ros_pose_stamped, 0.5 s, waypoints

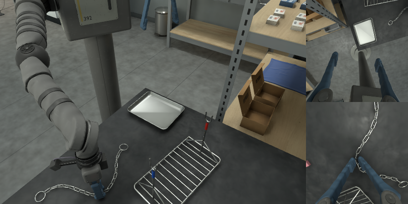R 737 -227 16, 9 -1 -100, -99 12 -9, 9. L 380 168 365, 0 0 -100, 0 -100 0, 124. Camera 1127 -221 704, -68 32 -66, 44 90 -1
right_pose: {position: {x: 0.7366, y: -0.2275, z: 0.0162}, orientation: {x: -0.664, y: 0.746, z: -0.037, w: 0.030}}
right_gripper: {position: 0.0090}
left_pose: {position: {x: 0.3805, y: 0.1678, z: 0.3650}, orientation: {x: 1.000, y: 0.001, z: 0.000, w: 0.001}}
left_gripper: {position: 0.1240}

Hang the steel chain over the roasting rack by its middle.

right_pose: {position: {x: 0.7368, y: -0.2203, z: 0.2129}, orientation: {x: -0.699, y: 0.707, z: -0.072, w: 0.072}}
right_gripper: {position: 0.0003}
left_pose: {position: {x: 0.3804, y: 0.1678, z: 0.3650}, orientation: {x: 1.000, y: 0.001, z: 0.000, w: 0.001}}
